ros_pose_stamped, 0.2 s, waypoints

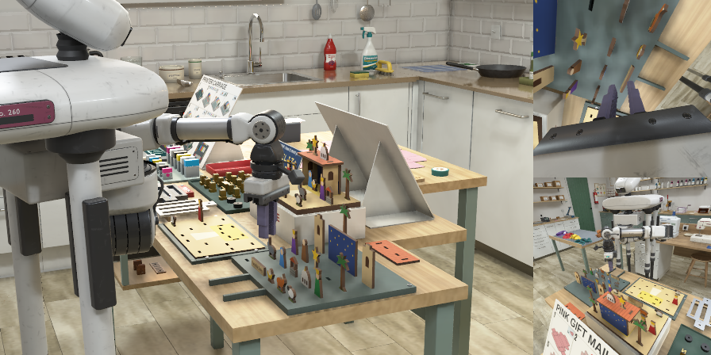R 596 46 954, -1 0 -100, -93 -37 1, 19. Base. Camera -355 -1253 1483, 57 78 -25, 81 -59 -1
pose: {position: {x: 0.5960, y: 0.0460, z: 0.9538}, orientation: {x: 0.829, y: -0.559, z: -0.005, w: 0.003}}
gripper: {position: 0.0193}
base: {forward: 0.0000, left: 0.0000, turn_left: 0.000}

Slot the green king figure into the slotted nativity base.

pose: {position: {x: 0.5955, y: -0.0061, z: 0.9538}, orientation: {x: 0.731, y: -0.682, z: -0.001, w: 0.004}}
base: {forward: 0.0001, left: -0.0001, turn_left: 0.000}
